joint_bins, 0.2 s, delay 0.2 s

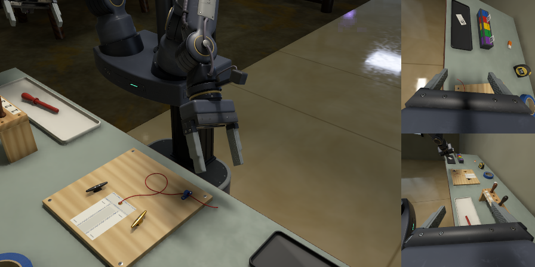R joints -7 5 0 122 59 43 57, 405 -35 243, 30 83 -47, 95 -22 22, 110. L joints 32 18 -11 99 -74 19 -73, 425 630 118, 35 59 -73, 93 -12 35, 97. Torso joints 445. Camera 876 989 590, -61 -55 -57, -67 74 0

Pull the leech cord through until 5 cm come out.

128 128 128 128 128 128 128 255 128 128 128 128 128 128 128 255 128
